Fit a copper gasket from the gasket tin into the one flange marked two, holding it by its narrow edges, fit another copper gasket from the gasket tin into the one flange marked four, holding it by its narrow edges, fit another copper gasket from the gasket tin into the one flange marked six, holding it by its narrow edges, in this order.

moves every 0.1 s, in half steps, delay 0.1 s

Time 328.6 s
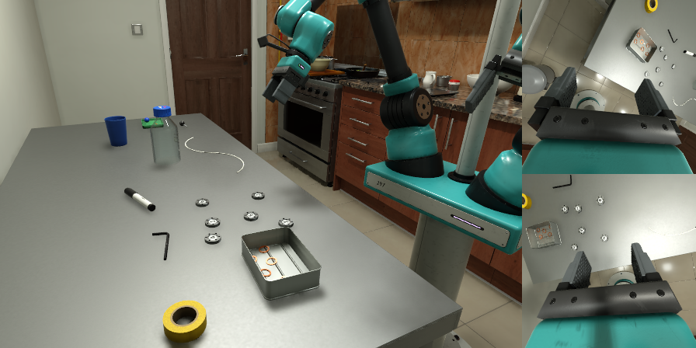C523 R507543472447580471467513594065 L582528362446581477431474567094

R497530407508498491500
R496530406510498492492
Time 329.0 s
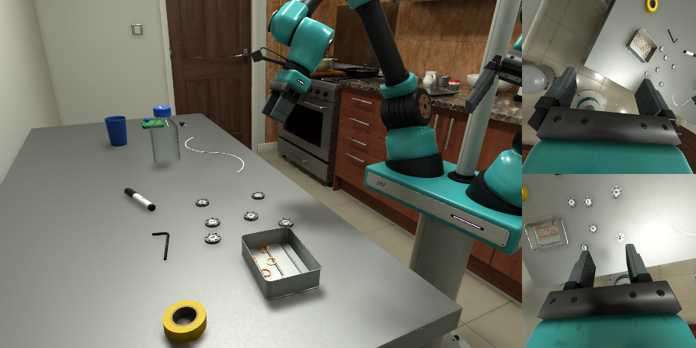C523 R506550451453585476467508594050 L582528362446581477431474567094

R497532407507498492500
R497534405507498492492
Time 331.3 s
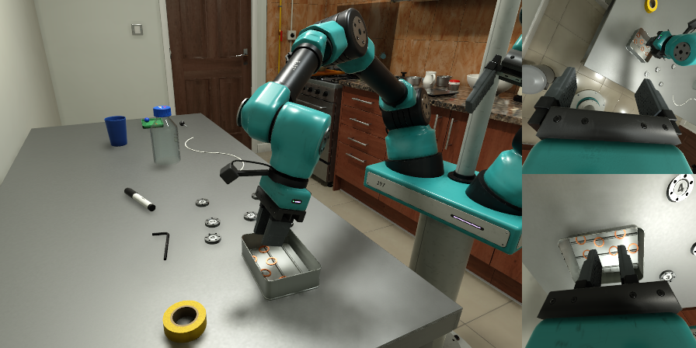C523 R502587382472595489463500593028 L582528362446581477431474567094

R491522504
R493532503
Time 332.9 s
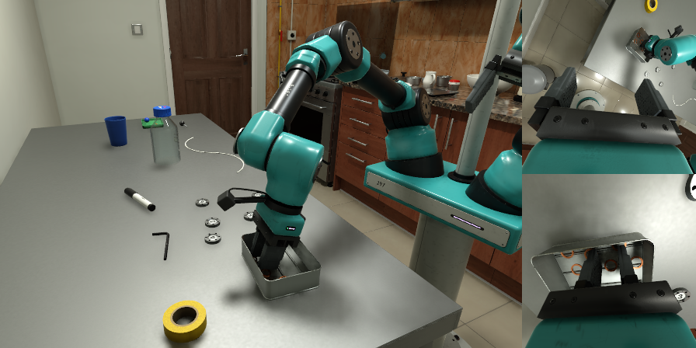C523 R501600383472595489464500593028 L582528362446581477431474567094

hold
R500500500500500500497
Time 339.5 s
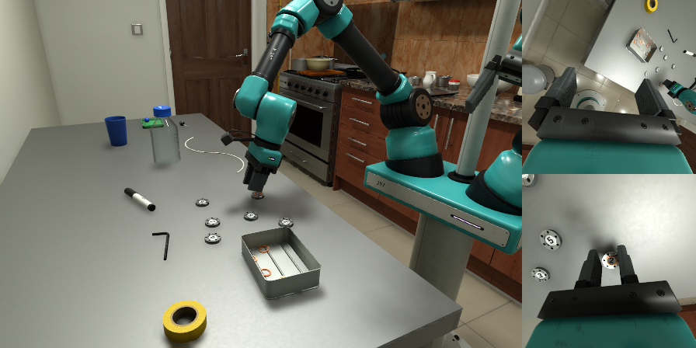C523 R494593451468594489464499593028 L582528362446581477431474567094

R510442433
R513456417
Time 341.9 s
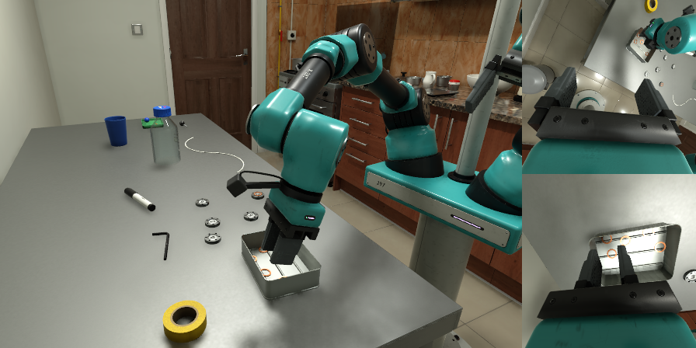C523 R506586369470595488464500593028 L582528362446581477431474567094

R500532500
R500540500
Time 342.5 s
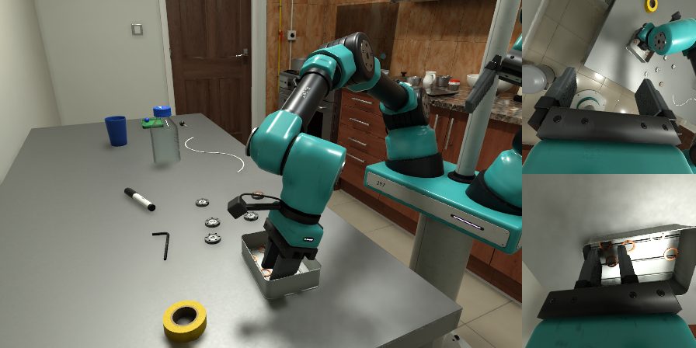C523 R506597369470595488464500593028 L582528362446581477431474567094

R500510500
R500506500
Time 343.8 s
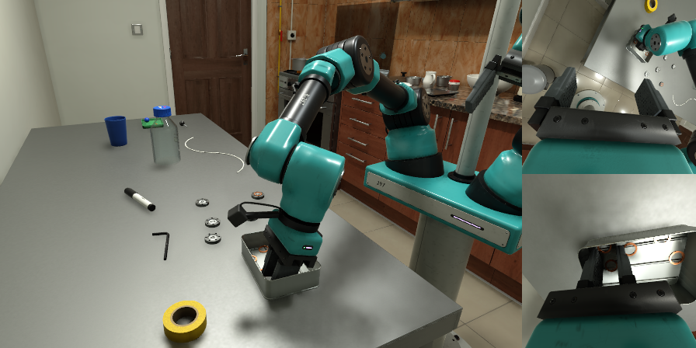C523 R506599369470595488464500593024 L582528362446581477431474567094

R500500500500500500497
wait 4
R500486500
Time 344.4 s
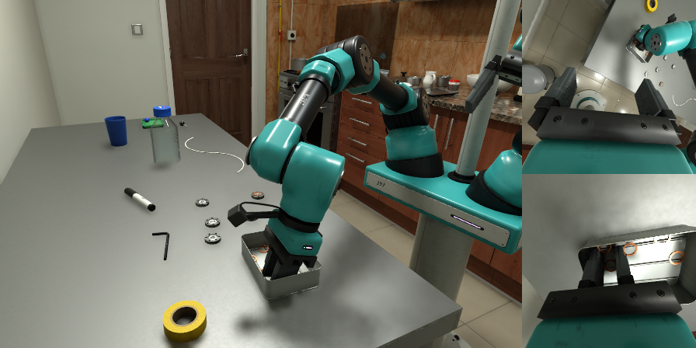C523 R506599369470595488464500593021 L582528362446581477431474567094

R500470500
R500450500
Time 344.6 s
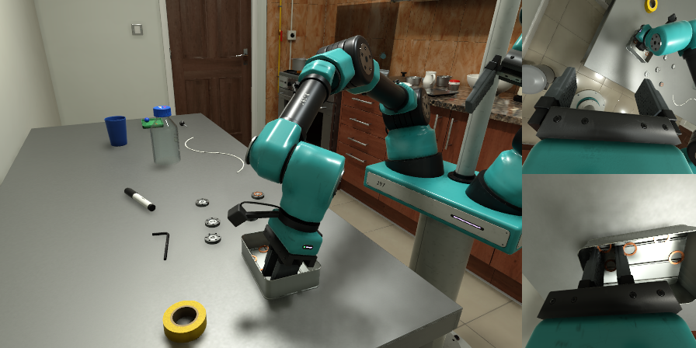C523 R506598369470595488464500593021 L582528362446581477431474567094

R499440502
R493434508
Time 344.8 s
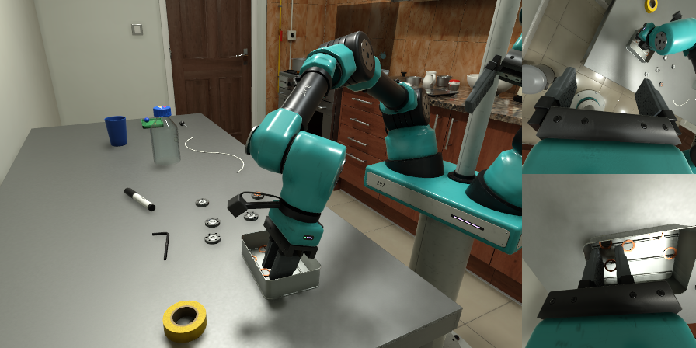C523 R506595369470595488464500593021 L582528362446581477431474567094

R485438514
R469456528499500502500
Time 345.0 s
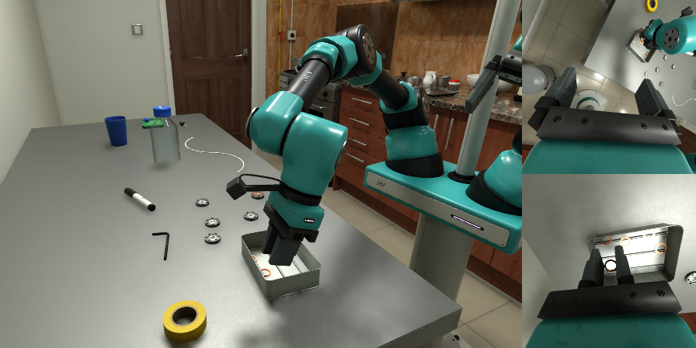C523 R505586370470595488464500593021 L582528362446581477431474567094

R454474542498500503500
R439492555498500503500
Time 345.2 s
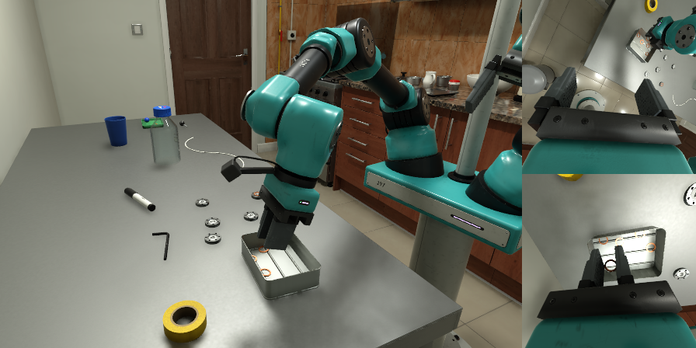C523 R502581372470594488464501593021 L582528362446581477431474567094

R437502558498500503500
R431518564
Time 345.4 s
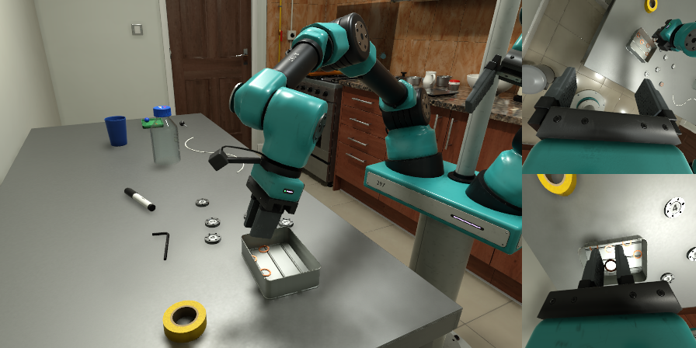C523 R496580378468594487464501593021 L582528362446581477431473567094

R434528563500500504500
R435536561
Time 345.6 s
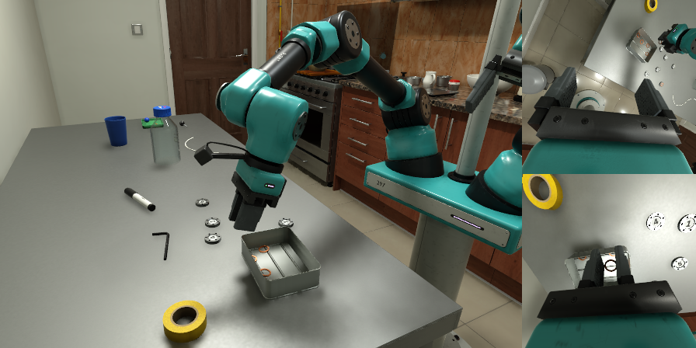C523 R489581385467594487464501593021 L582528362446581477431473567094

R437540558501500503500
R444540550501500503500
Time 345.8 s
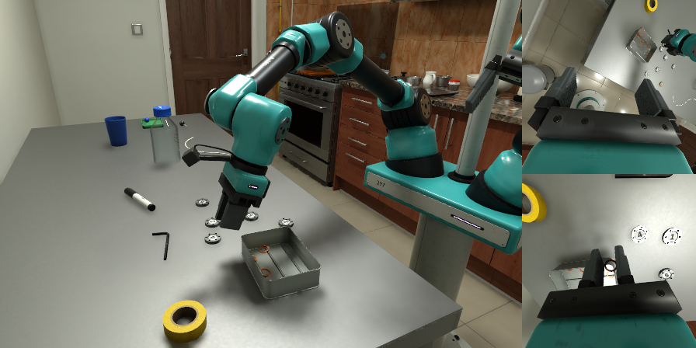C523 R482585392466593487464500593021 L582528362446581477431473567094

R457530540502500504500
R473520526
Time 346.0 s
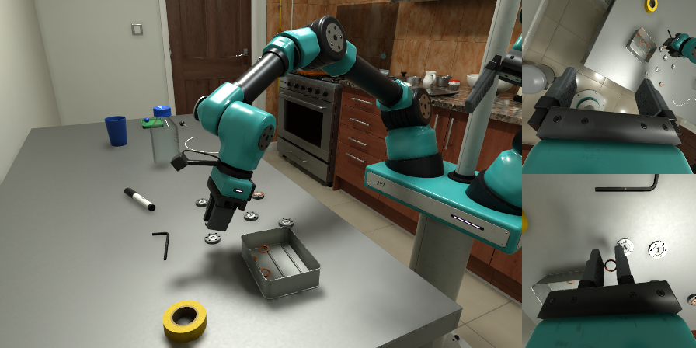C523 R475589397465593487464500593021 L582528362446581477431473567094

R488512512
hold
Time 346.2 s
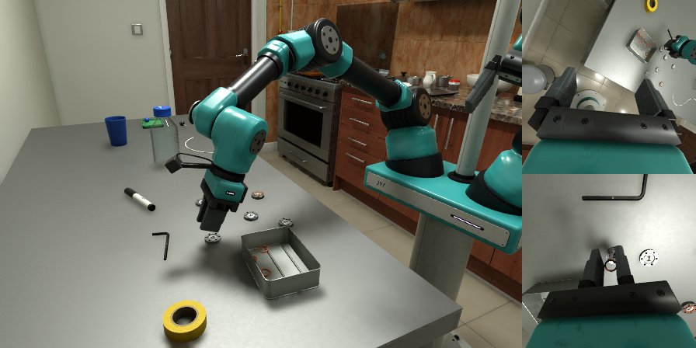C523 R472592401464593488464499593021 L582528362446581477431474567094

R499502502
hold
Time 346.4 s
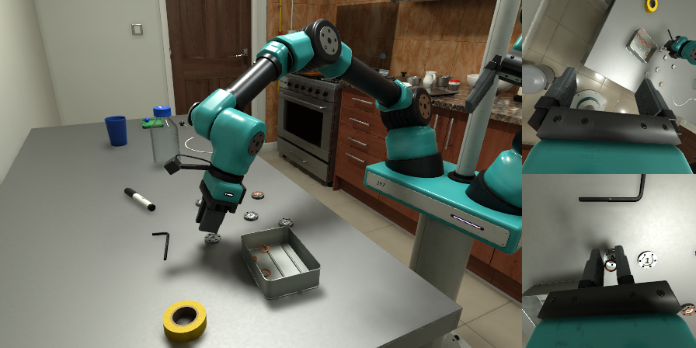C523 R472592401464593488464499593021 L582528362446581477431474567094

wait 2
R497506501
R496512500
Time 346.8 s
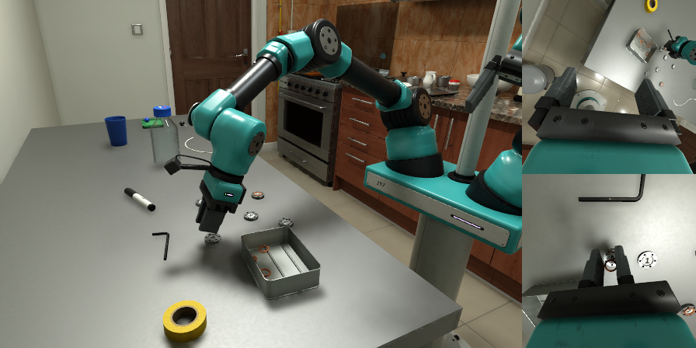C523 R472593401464593488464499593021 L582528362446581477431474567094

R496518500
R497516501
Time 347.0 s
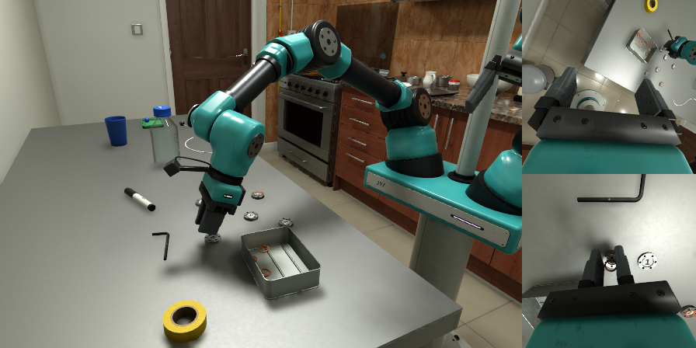C523 R471594401464593488464498593021 L582528362446581477431474567094

R499516502
R500512500
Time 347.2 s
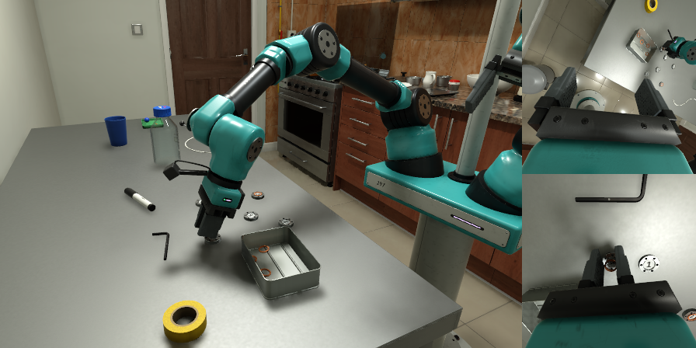C523 R471596401464593488464499593021 L582528362446581477431474567094

R500508500
R500504500
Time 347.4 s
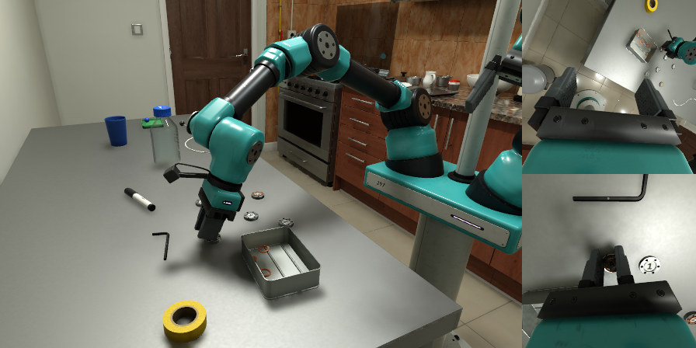C523 R471597401464593488464498593021 L582528362446581477431474567094

hold
hold
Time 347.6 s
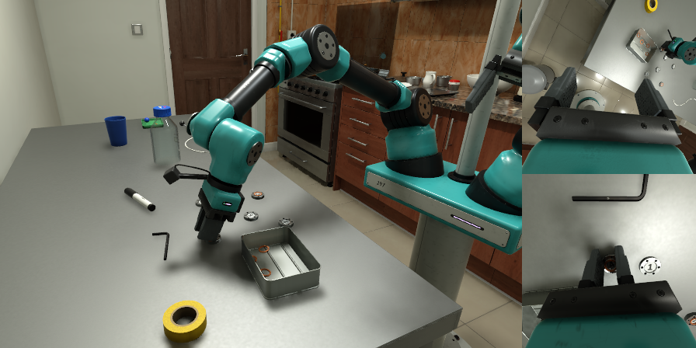C523 R471597401464592488464498593021 L582528362446581477431474567094

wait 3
R500500500500500500504
hold
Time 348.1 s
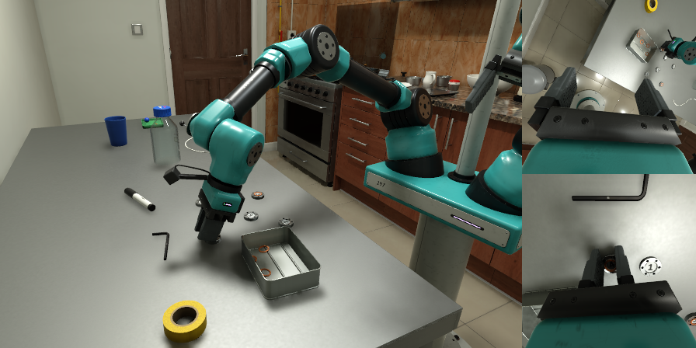C523 R471598401464593488464499593021 L582528362446581477431474567094

hold
hold
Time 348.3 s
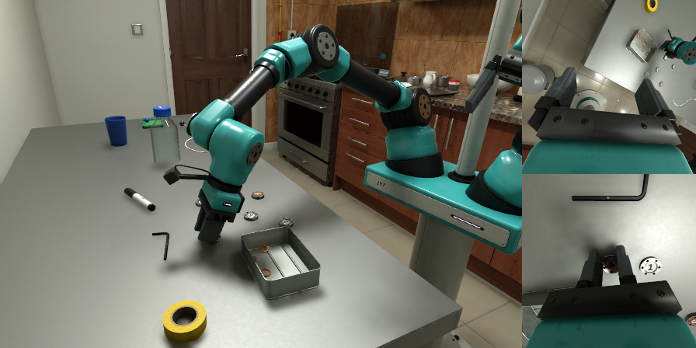C523 R471598401464593488464498593025 L582528362446581477431474567094

R499500502
R497500505
R498500508
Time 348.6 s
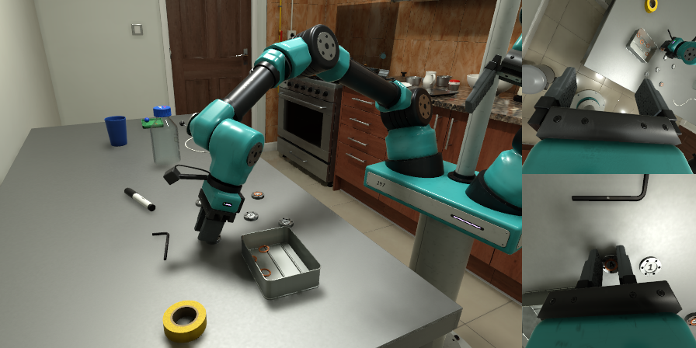C523 R471598401464593488464498593025 L582528362446581477431474567094

hold
hold
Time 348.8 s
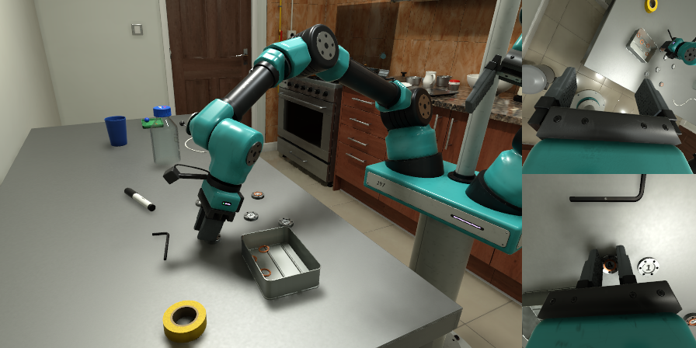C523 R470598402464593488464498593025 L582528362446581477431474567094

hold
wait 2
R499488497
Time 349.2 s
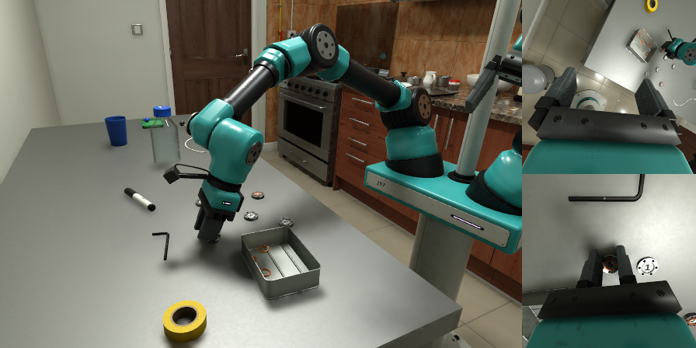C523 R470598403464593488464498593025 L582528362446581477431474567094

R502474497
R507456492498500499500
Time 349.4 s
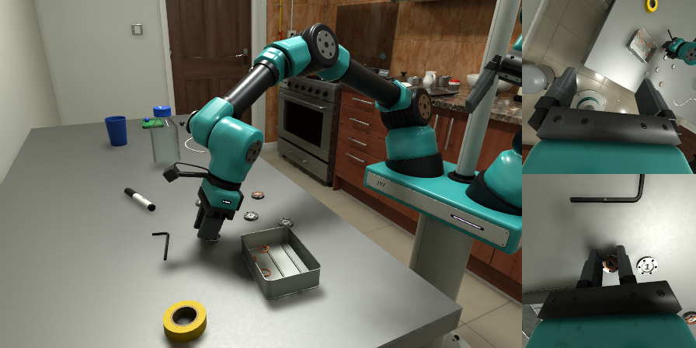C523 R470596402464592488464499593025 L582528362446581477431474567094

R514442488496498500500
R528438477492498498500
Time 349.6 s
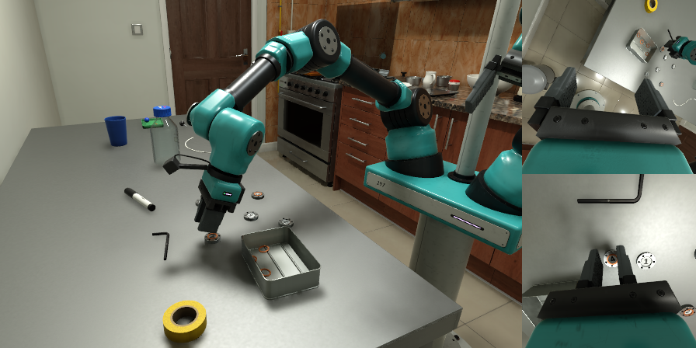C523 R471591401464592487464500593025 L582528362446581477431474567094

R540446468489498496500
R552458456487498495500
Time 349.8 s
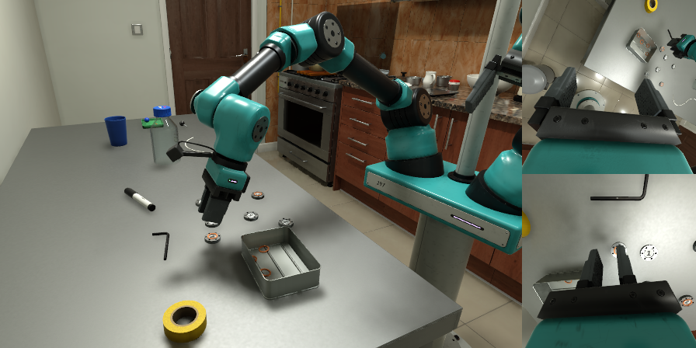C523 R475584398465592483464503593025 L582528362446581477431474567094

R560476450488498493500
R563496449496498488500
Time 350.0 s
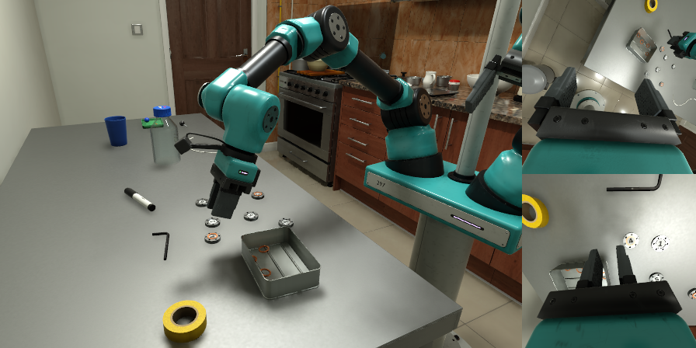C523 R481580393467592479463508593025 L582528362446581477431474567094

R560510450503498483500
R561522448511500478500
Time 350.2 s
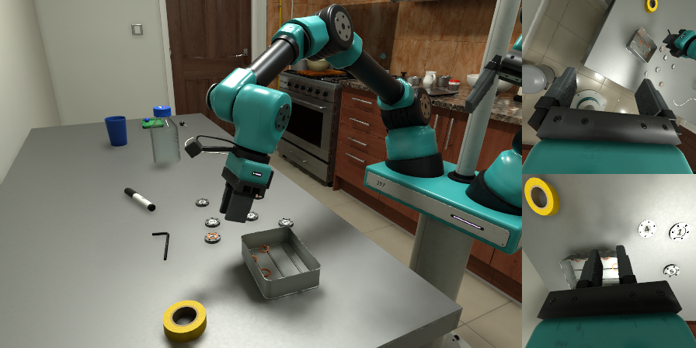C523 R488580388472593478463511592025 L582528362446581477431474567094

R560528450517500475500
R549528457522500476500
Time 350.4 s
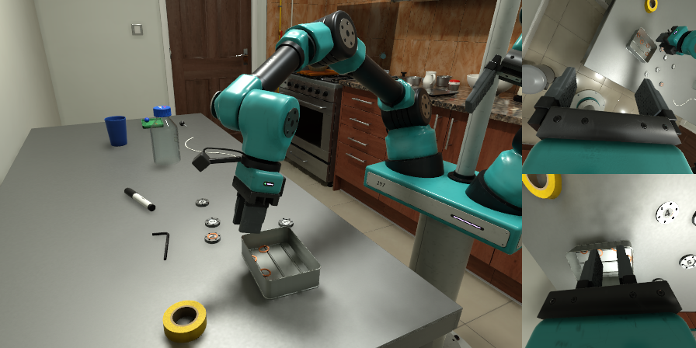C523 R494583382480596483464509593025 L582528362446581477431474567094

R538524467522500478500
R526518480518500485500
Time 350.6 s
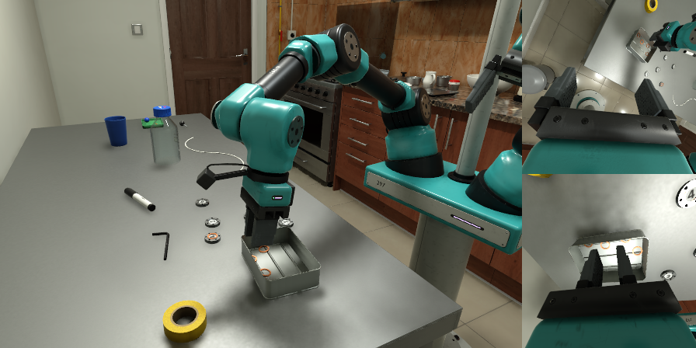C523 R499586378489599491464505593025 L582528362446581477431474567094

R513510489511500493500
hold
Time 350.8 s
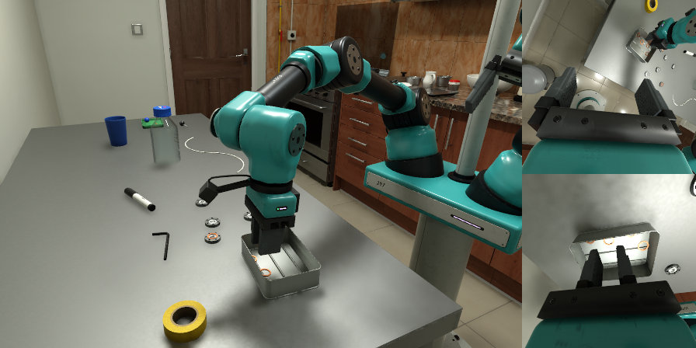C523 R502587376494600497464501593025 L582528362446581477431474567094

hold
hold
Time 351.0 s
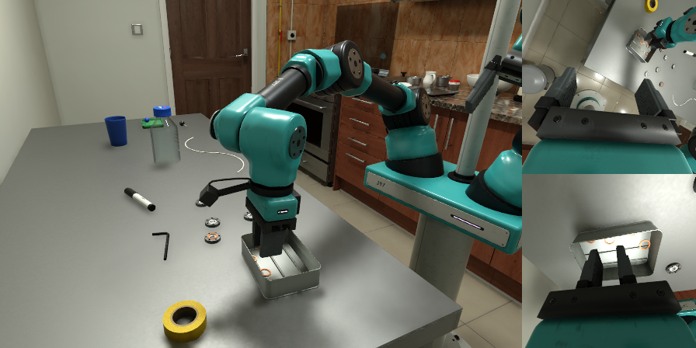C523 R502588376494600498464500593025 L582528362446581477431474567094

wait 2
R500510500
R502520501
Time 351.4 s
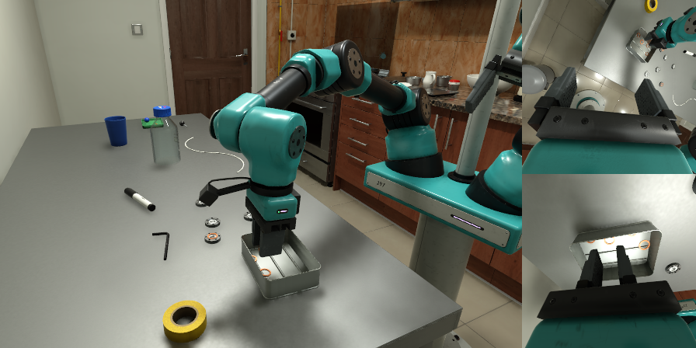C523 R502588376494600498464500593025 L582528362446581477431474567094

R501532503
R501540503
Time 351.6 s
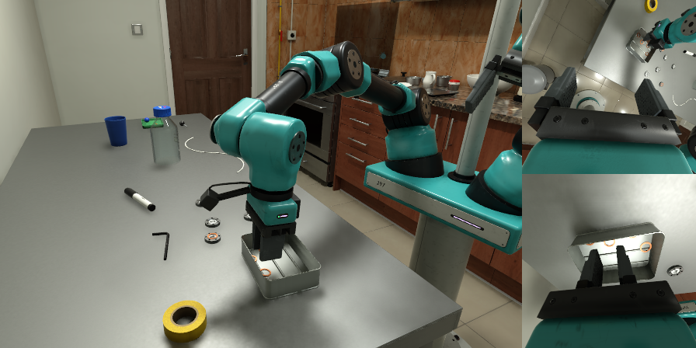C523 R502590376494600498464500593025 L582528362446581477431474567094

R500544500
R501536498
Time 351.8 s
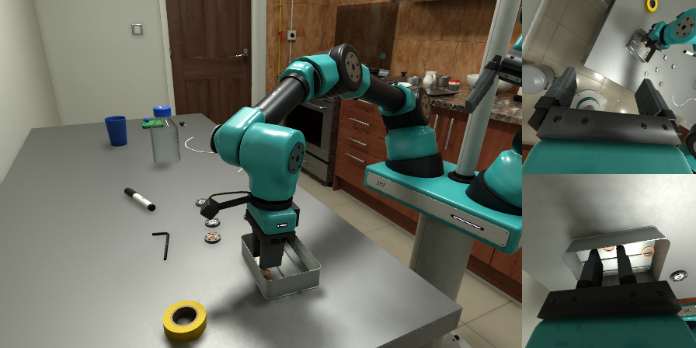C523 R502595376494600498464500593025 L582528362446581477431474567094

R500526500
R500516500
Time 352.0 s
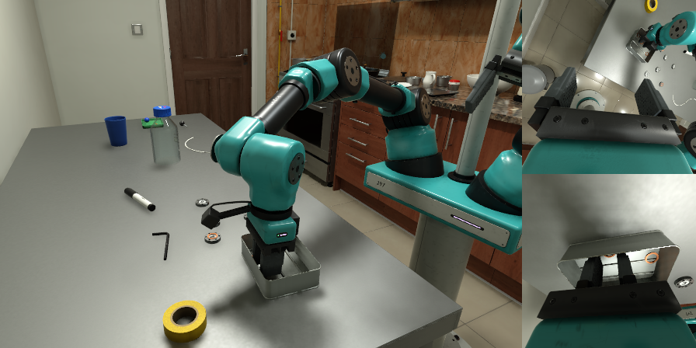C523 R502599376494600498464500593025 L582528362446581477431474567094

R500510500
R500508500
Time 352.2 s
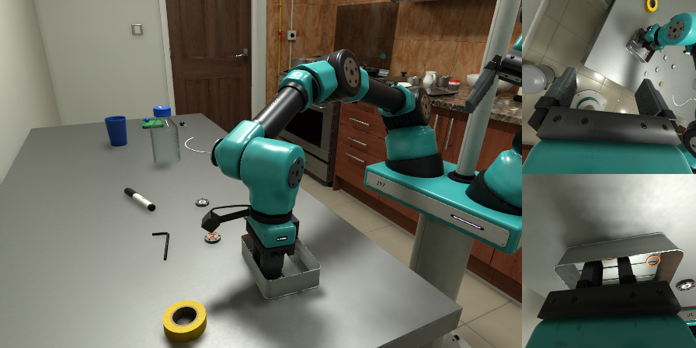C523 R502600376494600498464500593025 L582528362446581477431474567094

hold
hold
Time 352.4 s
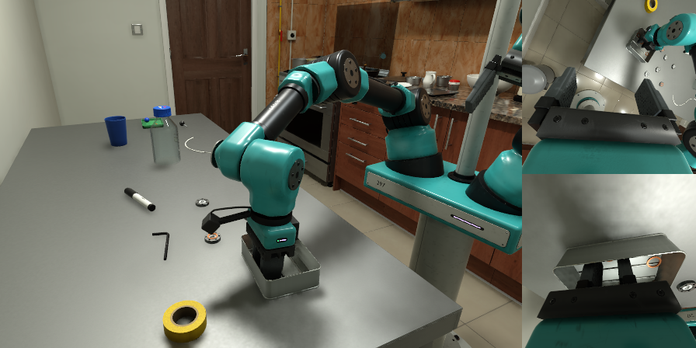C523 R502601376494600497464500593025 L582528362446581477431474567094

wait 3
R500502500500502500497
hold
R500502500500500500497
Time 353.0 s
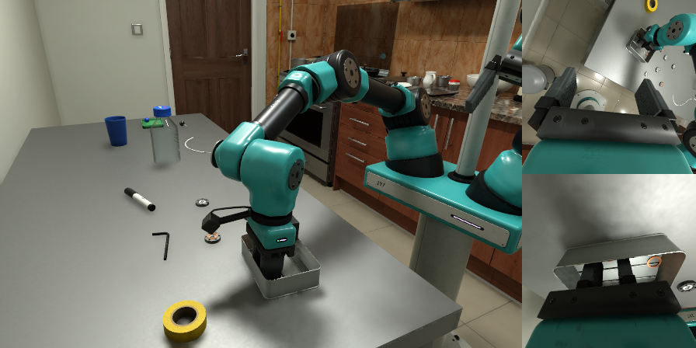C523 R502601376494600497465500594022 L582528362446581477431474567094

hold
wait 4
R500488500
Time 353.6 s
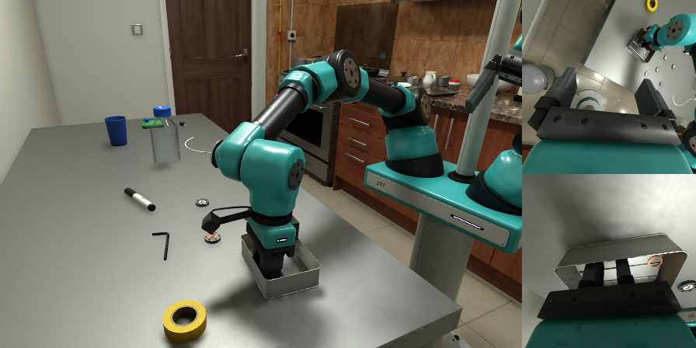C523 R502601376494600497465500594021 L582528362446581477431474567094

R500470500
R500446500
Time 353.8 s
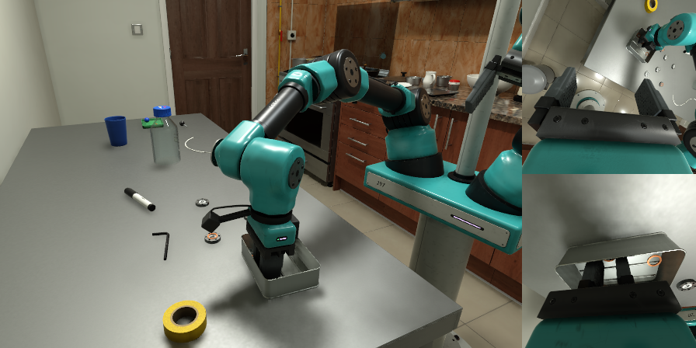C523 R502599376494600497465500594021 L582528362446581477431474567094

R499432502
R494428510492500505500
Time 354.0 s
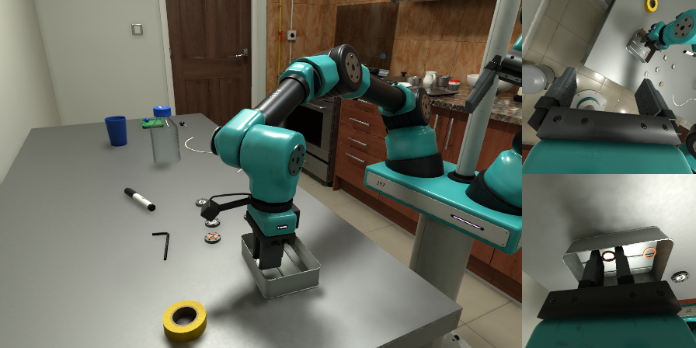C523 R502593376494600497465500594021 L582528362446581477431474567094

R487434522485500510500
R474450543479500515500
